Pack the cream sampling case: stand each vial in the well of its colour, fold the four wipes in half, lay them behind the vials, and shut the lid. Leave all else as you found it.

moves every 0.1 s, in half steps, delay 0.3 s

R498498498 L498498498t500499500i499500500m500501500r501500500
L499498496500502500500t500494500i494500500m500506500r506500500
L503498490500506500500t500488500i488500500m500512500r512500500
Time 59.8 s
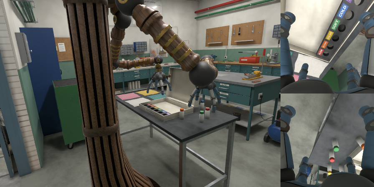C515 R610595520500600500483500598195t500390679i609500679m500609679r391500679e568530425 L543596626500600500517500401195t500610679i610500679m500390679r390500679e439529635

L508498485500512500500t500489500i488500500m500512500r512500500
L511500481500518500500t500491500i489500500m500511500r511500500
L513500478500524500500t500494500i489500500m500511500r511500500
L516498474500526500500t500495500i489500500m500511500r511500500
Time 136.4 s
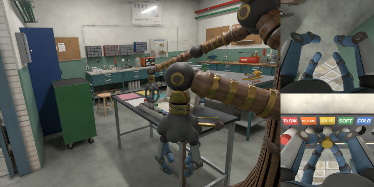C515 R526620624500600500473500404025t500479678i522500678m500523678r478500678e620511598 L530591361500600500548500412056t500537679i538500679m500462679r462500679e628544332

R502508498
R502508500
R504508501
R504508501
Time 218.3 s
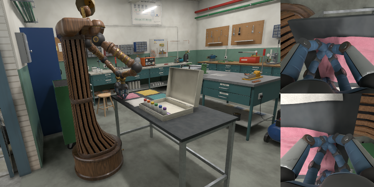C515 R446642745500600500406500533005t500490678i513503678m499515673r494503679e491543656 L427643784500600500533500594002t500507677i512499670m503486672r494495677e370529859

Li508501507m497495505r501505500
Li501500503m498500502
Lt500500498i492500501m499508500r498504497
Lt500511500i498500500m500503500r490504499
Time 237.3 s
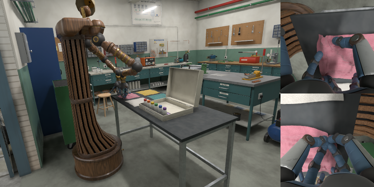C515 R447639745500600500406500533005t500490678i513503678m499515673r494503679e492542656 L428639782500600500533500594043t500531679i643500661m500469678r354500658e371528859

L498498498i503500497
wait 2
Li503500497
L496498497
Li503500497
Li503500497
Li506500494
L498500498
hold
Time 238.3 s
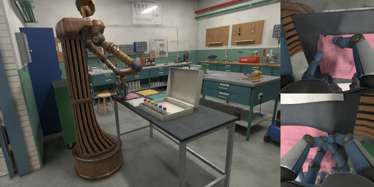C515 R447639745500600500406500533005t500490678i513503678m499515673r494503679e492542656 L427639782500600500533500594043t500531679i639500664m500469678r354500658e371528859

hold
L496498497
hold
hold
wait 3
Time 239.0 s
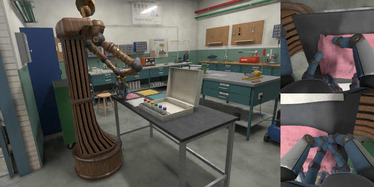C515 R447639745500600500406500533005t500490678i513503678m499515673r494503679e492542656 L427639782500600500533500594043t500531679i640500663m500469678r354500658e371528859

L496500497
hold
hold
hold
L498498498
hold
hold
L496498497
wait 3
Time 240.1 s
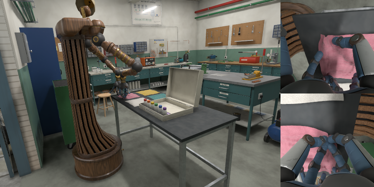C515 R447639745500600500406500533005t500490678i513503678m499515673r494503679e492542656 L427639782500600500533500594043t500531679i640500663m500469678r354500658e371528859

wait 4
L498502498
L498508498
L498512498
L498516500
L498518500
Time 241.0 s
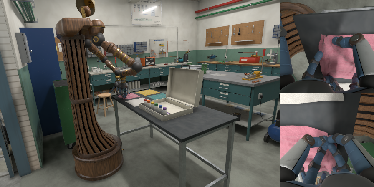C515 R447639745500600500406500533005t500490678i513503678m499515673r494503679e492542656 L426640781500600500533500594043t500531679i640500663m500469678r354500658e371528859

L498514498
L500510498
hold
L498504498t500501501m500500501
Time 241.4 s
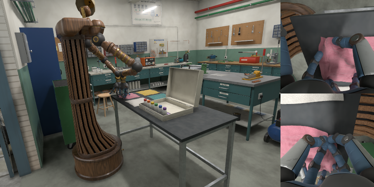C515 R447639745500600500406500533005t500490678i513503678m499515673r494503679e492542656 L426643782500600500533500594043t500531678i640500663m500469678r354500658e371530858

L498504498500500500500t500499500m500502500r501500501
L500502498t500495498i503500498m500507497r504500503
Lt500492497i498500502m500510496r507500506
Lt500494498i494500505m500508497r508500506
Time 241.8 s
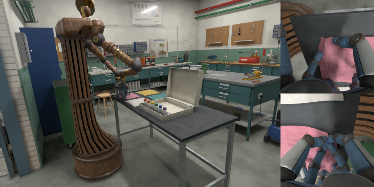C515 R447639745500600500406500533005t500490678i513503678m499515673r494503679e492542656 L426643782500600500533500594043t500531679i640500663m500469678r354500658e371530858

Lt500498500i492500506m500502500r508500506
L498500498m500498502r508500506
Lt500502501i499500501m500497502r508500505
Li501500499r506500504
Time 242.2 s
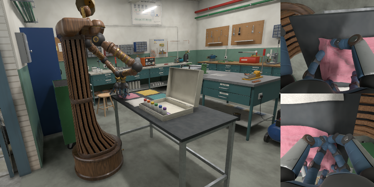C515 R447639745500600500406500533005t500490678i513503678m499515673r494503679e492542656 L426644782500600500533500594028t500525676i637500665m500477675r361500664e371530858

Lt500502501i502500498m500497501r501500500
Lt500498500i504500497m500503499r496500497
Lt500491496i499500500m500513494r498500499
Lt500484492i495500503m500522487r504500503
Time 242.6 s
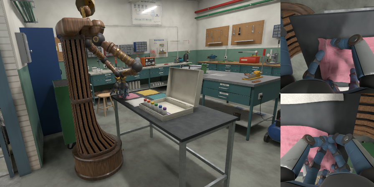C515 R447639745500600500406500533005t500490678i513503678m499515673r494503679e492542656 L426644781500600500533500594030t500526677i634500667m500476676r370500669e371530858

L498502498t500485492i493500505m500521488r508500505
Li492500505m500513493r508500505
L498502500t500496499i492500505m500506498r508500505
Lt500495498i493500504r509500504
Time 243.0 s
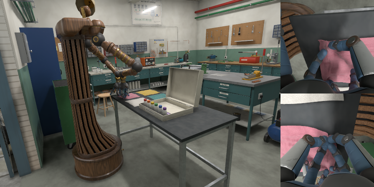C515 R447639745500600500406500533005t500490678i513503678m499515673r494503679e492542656 L426644781500600500533500594005t500514672i632500668m500490669r369500669e371530858

Lt500493497i493500504m500508497r507500503
L500500498t500489495i494500503m500510496r505500502
L498502498t500487495m500511496r504500502
Lt500486494i497500501m500512495
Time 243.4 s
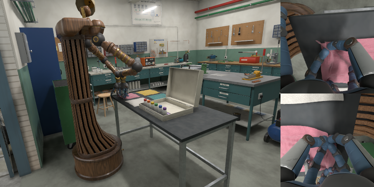C515 R447639745500600500406500533005t500490678i513503678m499515673r494503679e492542656 L426645781500600500533500594000t500514673i624500673m500494668r379500675e371530858

Lt500485493i497500501m500514493
Lt500484492i497500501m500516492
hold
L500506500m500517490
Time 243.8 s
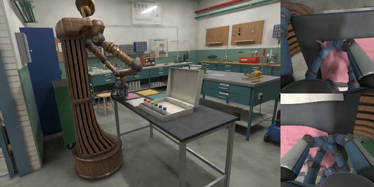C515 R447639745500600500406500533005t500490678i513503678m499515673r494503679e492542656 L426644781500600500533500594000t500513675i619500676m500494671r383500676e371530858

L500504500
Lm500518488
Lt500485490
L500502500
hold
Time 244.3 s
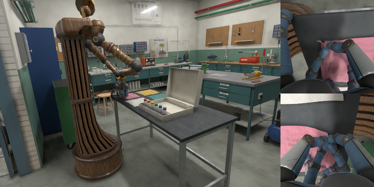C515 R447639745500600500406500533005t500490678i513503678m499515673r494503679e492542656 L426644781500600500533500594000t500511676i616500677m500492673r384500677e371530858

hold
hold
L500504502
hold
hold
hold
hold
L500502500
hold
L500504500
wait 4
L500498500
L500498502
L500494502
L500488502
L500486502
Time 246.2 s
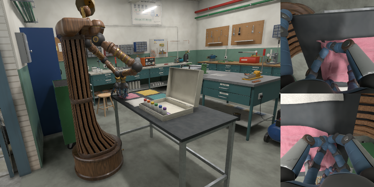C515 R447639745500600500406500533005t500490678i513503678m499515673r494503679e492542656 L426644781500600500533500594000t500512676i616500677m500492673r384500677e371530858

L500484500
L502484500
L500488502
L500490502
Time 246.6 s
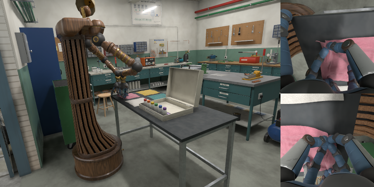C515 R447639745500600500406500533005t500490678i513503678m499515673r494503679e492542656 L426642782500600500533500594000t500512676i616500677m500492673r384500677e371529859

L500492500
hold
hold
hold
